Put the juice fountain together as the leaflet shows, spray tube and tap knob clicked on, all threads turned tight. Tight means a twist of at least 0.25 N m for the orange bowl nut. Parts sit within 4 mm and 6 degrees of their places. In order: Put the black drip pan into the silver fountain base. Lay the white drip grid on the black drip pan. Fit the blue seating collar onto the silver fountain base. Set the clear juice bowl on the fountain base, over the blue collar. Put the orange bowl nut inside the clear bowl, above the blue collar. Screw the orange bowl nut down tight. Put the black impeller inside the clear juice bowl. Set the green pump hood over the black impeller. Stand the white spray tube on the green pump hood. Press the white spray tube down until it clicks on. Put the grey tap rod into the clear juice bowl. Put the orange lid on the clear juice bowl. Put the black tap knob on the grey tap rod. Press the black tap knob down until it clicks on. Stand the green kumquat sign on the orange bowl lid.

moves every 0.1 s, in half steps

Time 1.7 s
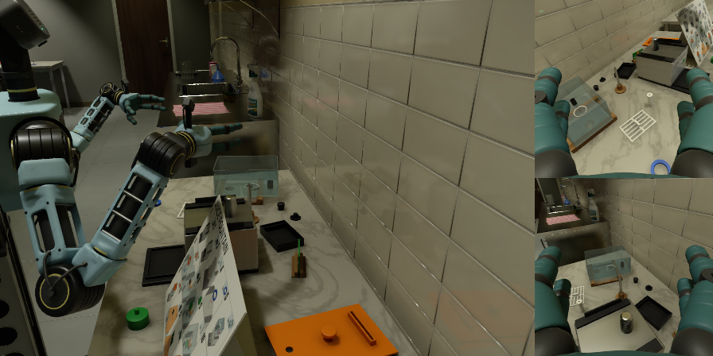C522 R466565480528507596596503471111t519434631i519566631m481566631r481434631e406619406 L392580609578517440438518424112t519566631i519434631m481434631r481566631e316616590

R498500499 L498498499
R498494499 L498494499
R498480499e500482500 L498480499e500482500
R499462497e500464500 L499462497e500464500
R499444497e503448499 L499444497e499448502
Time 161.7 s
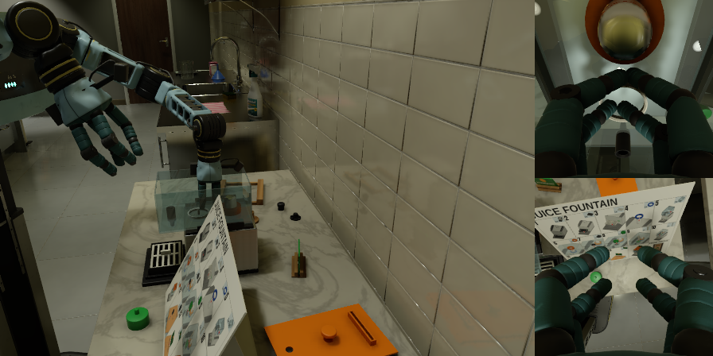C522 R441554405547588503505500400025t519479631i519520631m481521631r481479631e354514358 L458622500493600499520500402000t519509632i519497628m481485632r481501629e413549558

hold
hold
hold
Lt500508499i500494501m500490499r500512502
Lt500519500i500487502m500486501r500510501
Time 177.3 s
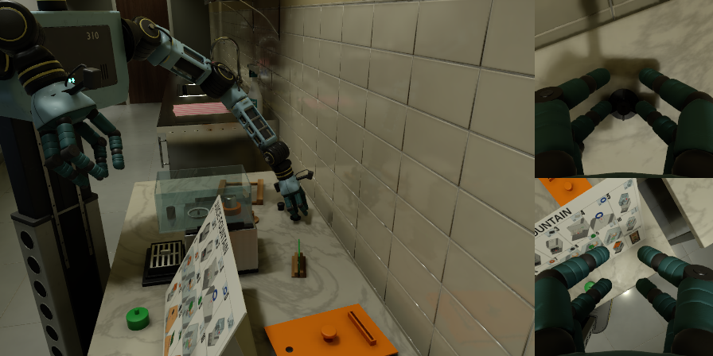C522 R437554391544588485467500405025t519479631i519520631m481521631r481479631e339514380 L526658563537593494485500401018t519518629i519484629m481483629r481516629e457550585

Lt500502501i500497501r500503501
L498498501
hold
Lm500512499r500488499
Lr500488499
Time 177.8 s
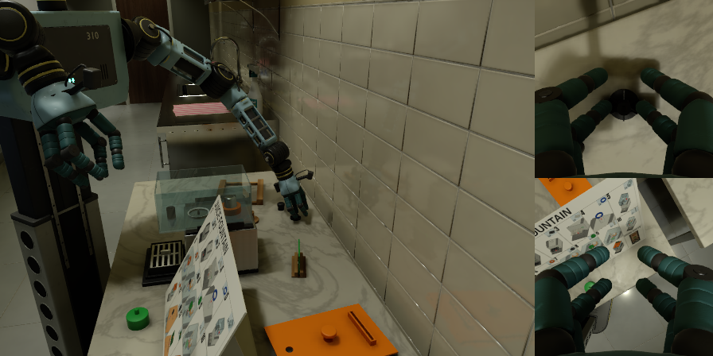C522 R437554391544588485467500405025t519479631i519520631m481521631r481479631e339514380 L526658563537593494485500401030t519523631i519477631m481483631r481517631e457550585

Lm500513499r500488499
Lm500512498r500488498
Lm500514497r500487498
Lm500515496r500486497
Lr500486496
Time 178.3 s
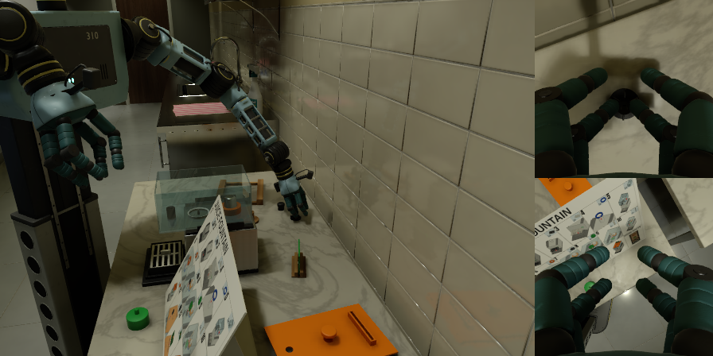C522 R437554391544588485467500405025t519479631i519520631m481521631r481479631e339514380 L526658563537593494486500401030t519523631i519477631m481488633r481513633e457550585

hold
hold
Lm500514494
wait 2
L497482499500502500500
L496462498
L494430492500502500500
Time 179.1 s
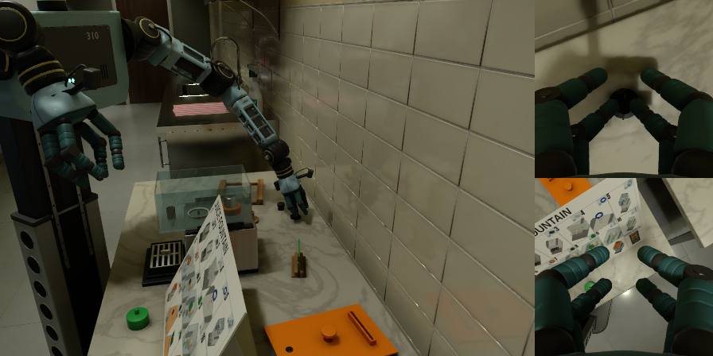C522 R437554391544588485467500405025t519479631i519520631m481521631r481479631e339514380 L526656563537593494485500401030t519523631i519477631m481488633r481514633e457549587

L490404485500504500500
L484382477500506500500
L480372468500508500500
L478368462500508500500
L478370457500508500500
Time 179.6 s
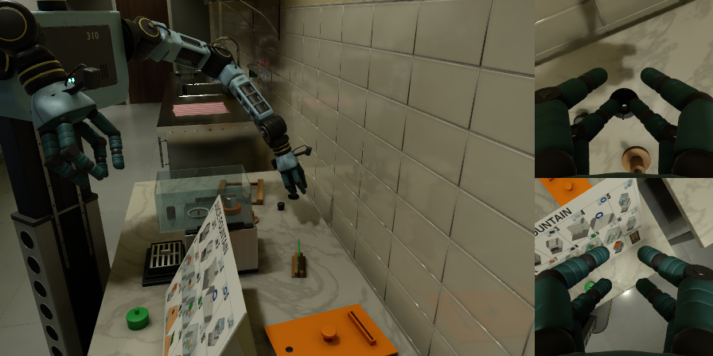C522 R437554391544588485467500405025t519479631i519520631m481521631r481479631e339514380 L523633558537592493481500402030t519523631i519477631m481488633r481514633e455534598

L479372456500508500500
L480382458
L485404464499504503500
L487430475
L493460486
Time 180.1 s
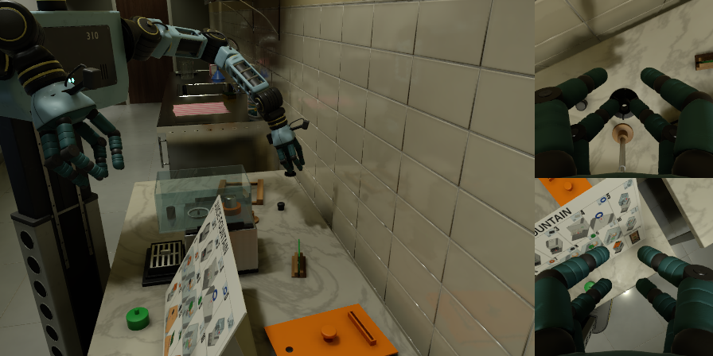C522 R437554391544588485467500405025t519479631i519520631m481521631r481479631e339514380 L520612550537592492478500403030t519523631i519477631m481488633r481514633e452525604

L495480493500502500500
hold
L498498501
hold
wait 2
B500499501
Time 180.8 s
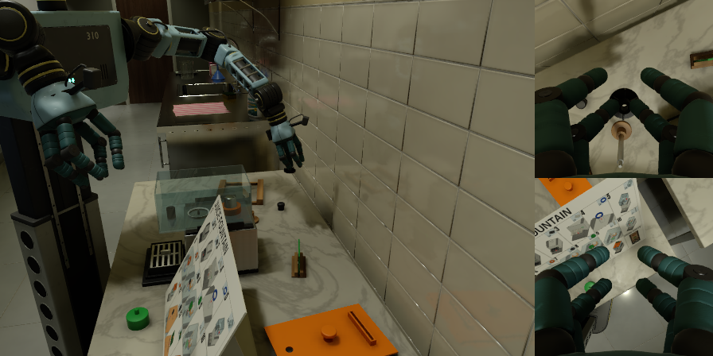C522 R437554391544588485467500405025t519479631i519520631m481521631r481479631e339514380 L520608549537593491477500403030t519523631i519477631m481488633r481514633e452524604

B496495509
B489487524
B481478540
B476470553
B472464562
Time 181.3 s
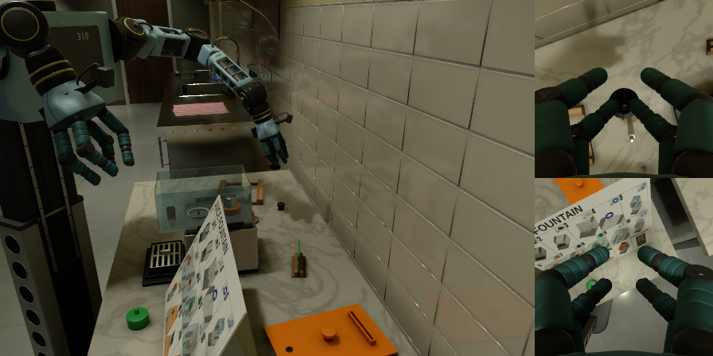C522 R439554396545589489478500402025t519479631i519520631m481521631r481479631e342514373 L504609562537593496488500401030t519523631i519477631m481488633r481514633e430524609

B470461567
B470462568
B473465563
B477470553
B482477540
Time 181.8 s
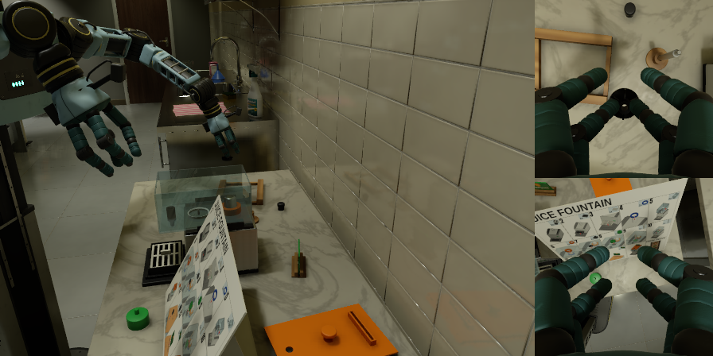C522 R441554404547588501502500400025t519479631i519520631m481521631r481479631e353514361 L464608581538593505511500401030t519523631i519477631m481488633r481514633e382524610

B489487525
hold
hold
hold
hold
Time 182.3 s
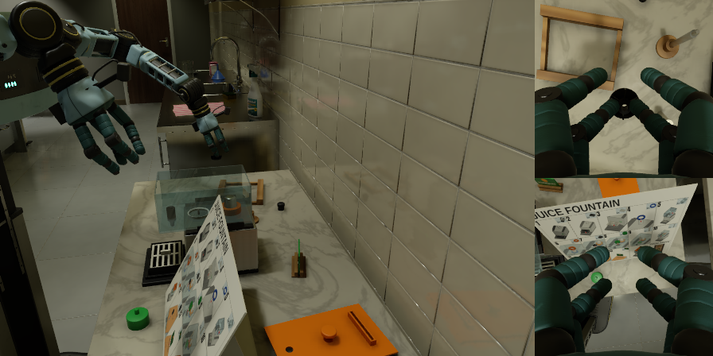C522 R442554406547588503506500400025t519479631i519520631m481521631r481479631e356514359 L457609584537593506516500401030t519523631i519477631m481488633r481514633e374524609

hold
hold
hold
hold
hold
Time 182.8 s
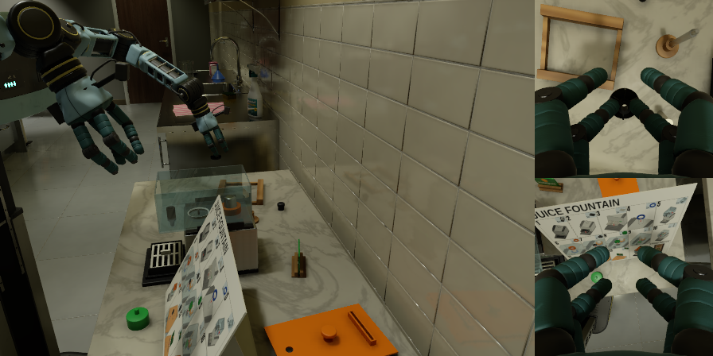C522 R441554406547588503506500400025t519479631i519520631m481521631r481479631e355514359 L457608584537593506516500401030t519523631i519477631m481488633r481514633e374524609

hold
hold
hold
L495486485
L491476469
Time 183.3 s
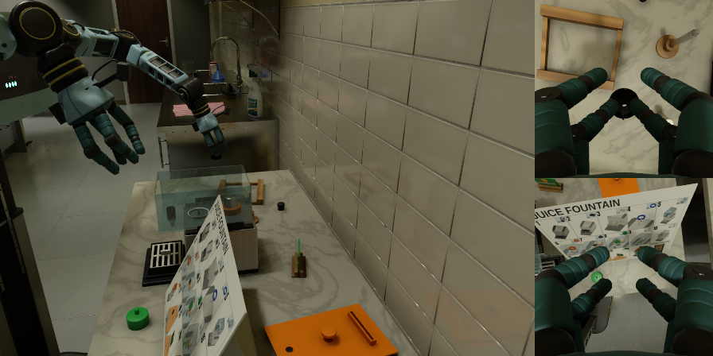C522 R441554406547588503506500400025t519479631i519520631m481521631r481479631e355514359 L457608584537593506516500401030t519523631i519477631m481488633r481514633e374524609

L490458445500502500500
L485446423500504500500
L485438403500508500500
L485436391500512500500
L485440385500516500500
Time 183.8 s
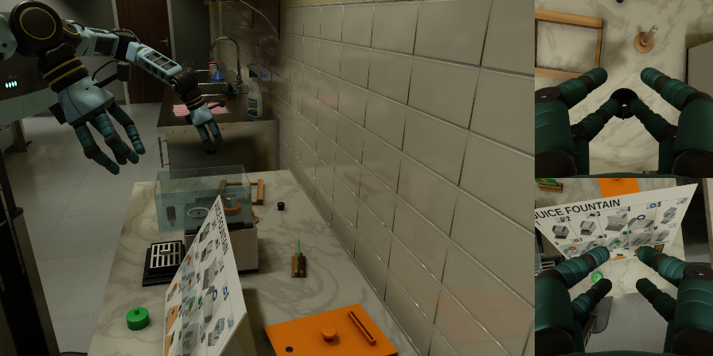C522 R442554406547588503506500400025t519479631i519520631m481521631r481479631e355514359 L455598568538593505512501401030t519523631i519477631m481488633r481514633e375524609

L486444380498518500500
L488452378498520502500
L491458375498520500500
L493466373500522500500
L495474372500522500500
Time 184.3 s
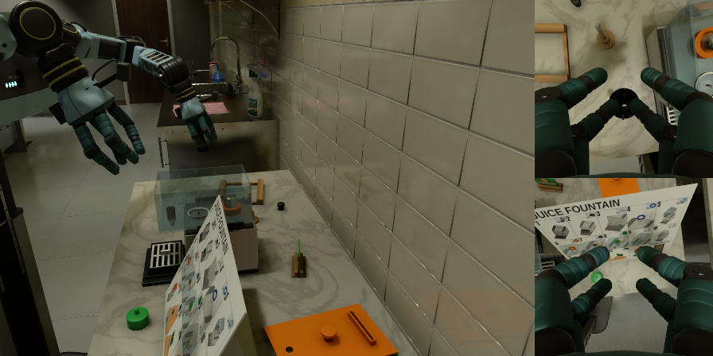C522 R442554406547588503506500400025t519479631i519520631m481521631r481479631e355514359 L453588542538593500498500400030t519523631i519477631m481488633r481514633e386531603

L496484370500522500500e579540438
L498494369498522500500
L502508369498522500500
L503524372498522500500
L505544380500522498500
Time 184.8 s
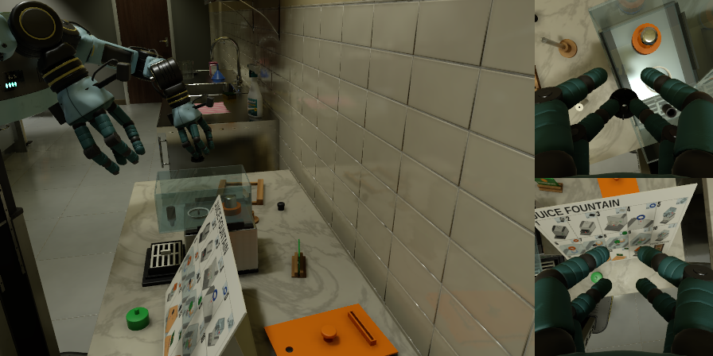C522 R442554406547588503506500400025t519479631i519520631m481521631r481479631e355514359 L454588515536593494482500402030t519523631i519477631m481488633r481514633e402540588

L507562392500520498500
L507576417500518498500
L504582442498514498500
L501580469498512498500
L499574488498508498500
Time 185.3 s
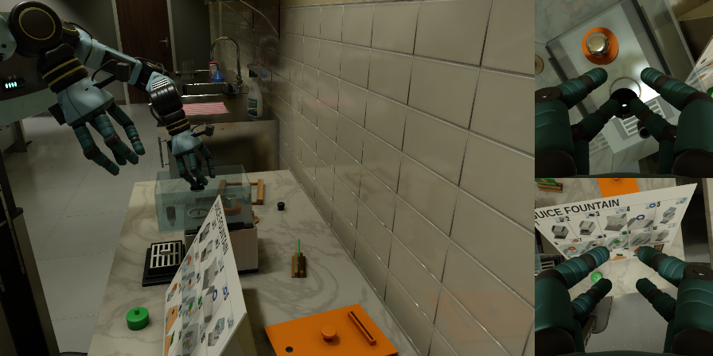C522 R442554406547588503506500400025t519479631i519520631m481521631r481479631e355514359 L455602497536593489471500404030t519523631i519477631m481488633r481514633e407548575

L498564500
L497550503
L497532503500502498500
hold
hold
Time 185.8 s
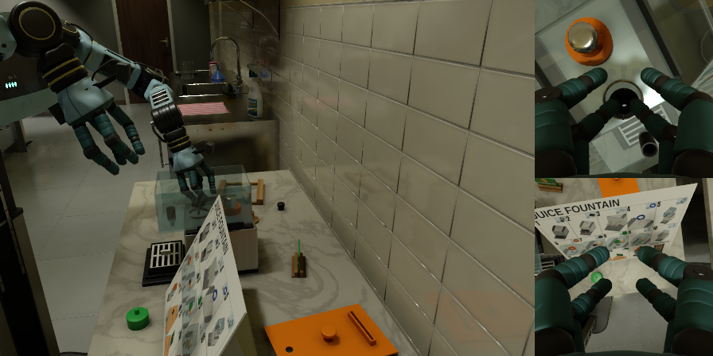C522 R442554406547588503506500400025t519479631i519520631m481521631r481479631e355514359 L455612497536593488468500405030t519523631i519477631m481488633r481514633e406551574

hold
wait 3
L499498504
hold
hold
hold
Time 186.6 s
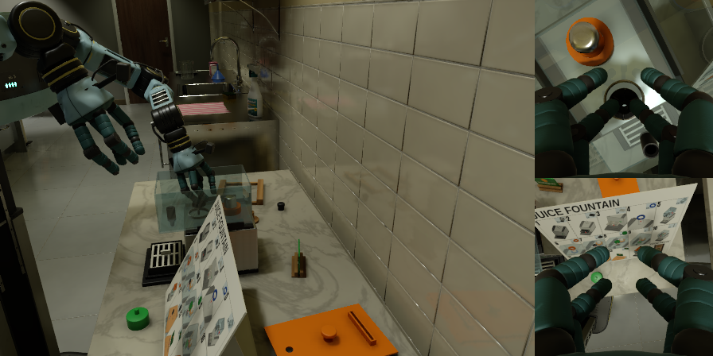C522 R442554406547588503506500400025t519479631i519520631m481521631r481479631e355514359 L455612498536592488468500405030t519523631i519477631m481488633r481514633e405551574

L497510503498500500500
L493522506
L493532506498500500500
L495534503
L496532501
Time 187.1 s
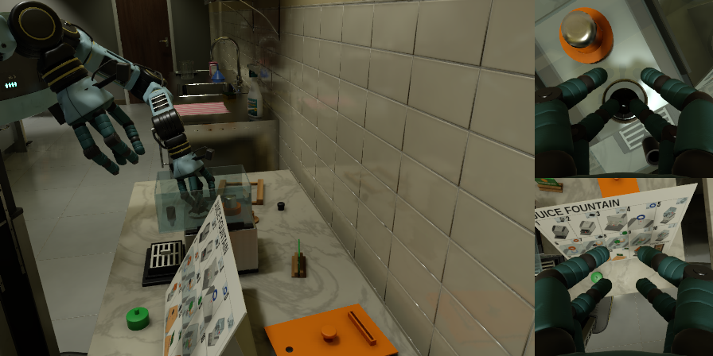C522 R441554406547588503506500400025t519479631i519520631m481521631r481479631e355514359 L455617498536592487468499405030t519523631i519477631m481488633r481514633e404552574

L496528501
L497522503
hold
hold
hold
